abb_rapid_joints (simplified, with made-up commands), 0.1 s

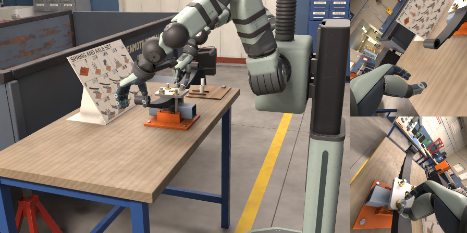R joints 134 37 58 121 33 -10 -58, 438 -49 949, 2 2 -100, 52 85 3, 12, tips 12 22 104, 13 55 105, 6 37 54, -8 34 47. L joints 168 10 -44 116 -36 -22 -37, 433 380 998, 0 -1 -100, -97 25 0, 40, tips 37 -22 103, 17 -75 105, 6 -75 107, -11 -74 102. Torso joints 634. Base. Camera -108 1451 1388, 34 -88 -34, -94 -35 -3
T_ROB_R: MoveAbsJ [134.4,37.3,57.8,121.4,33.2,-9.6,-57.6], v10, fine, tool0;
T_ROB_R: g_MoveTo 11.9;
T_ROB_R: Set_thumb [12.3,21.6,104.3];
T_ROB_R: Set_index [12.7,55.4,105.4];
T_ROB_R: Set_middle [6.0,36.9,53.9];
T_ROB_R: Set_ring [-8.2,34.5,47.4];
T_ROB_L: MoveAbsJ [167.6,9.8,-44.2,116.4,-36.2,-22.0,-37.4], v10, fine, tool0;
T_ROB_L: g_MoveTo 40.1;
T_ROB_L: Set_thumb [36.6,-22.0,103.0];
T_ROB_L: Set_index [16.6,-74.8,105.2];
T_ROB_L: Set_middle [5.7,-74.5,106.8];
T_ROB_L: Set_ring [-11.3,-74.1,102.5];
Set_torso [634.1];
Set_base [0.0,0.0,0.0];

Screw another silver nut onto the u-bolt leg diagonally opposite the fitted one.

T_ROB_R: MoveAbsJ [130.5,36.2,56.9,110.6,28.0,-30.8,-84.3], v500, fine, tool0;
T_ROB_R: g_MoveTo 17.2;
T_ROB_R: Set_thumb [12.4,18.0,104.3];
T_ROB_R: Set_index [12.8,60.9,105.1];
T_ROB_R: Set_middle [5.0,36.9,58.9];
T_ROB_R: Set_ring [-8.2,34.5,53.4];
T_ROB_L: MoveAbsJ [167.7,9.9,-44.2,116.3,-36.2,-22.2,-37.4], v20, fine, tool0;
T_ROB_L: g_MoveTo 39.9;
T_ROB_L: Set_thumb [36.7,-21.9,102.9];
T_ROB_L: Set_index [16.2,-74.0,105.1];
T_ROB_L: Set_middle [6.0,-73.6,106.6];
T_ROB_L: Set_ring [-11.2,-74.7,102.5];
Set_torso [633.1];
Set_base [0.0,0.1,0.0];
